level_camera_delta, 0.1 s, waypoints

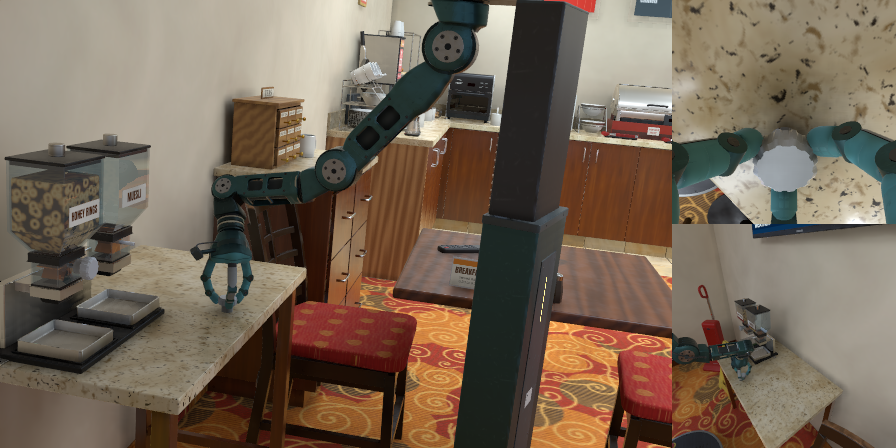R -198 554 1583, 0 100 0, -26 0 96, 34, tips 0 -24 151, 22 13 151, -23 13 152. Base. Camera 585, 2 22 97, 100 -8 0

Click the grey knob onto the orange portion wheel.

R489476490509493512486t500530482i463478472m538478471 B500500500
